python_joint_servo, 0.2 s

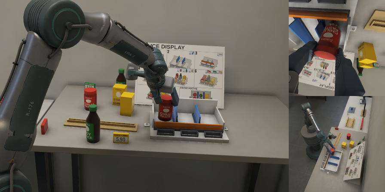R joints 75 20 100 40 29 -59, 278 -617 118, 45 -46 -77, 72 70 1, 55. Torso joints 22. Base. Camera -615 10 581, 78 -49 -38, -51 -86 5
arm.servo_j([1.307, 0.349, 1.753, 0.697, 0.513, -1.028])
arm.gripper.move(0.055)
torso.move(0.022)
base.move(0.000, 0.000, 0.000)

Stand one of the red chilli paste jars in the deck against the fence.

arm.servo_j([1.311, 0.366, 1.790, 0.767, 0.472, -1.110])
arm.gripper.move(0.045)
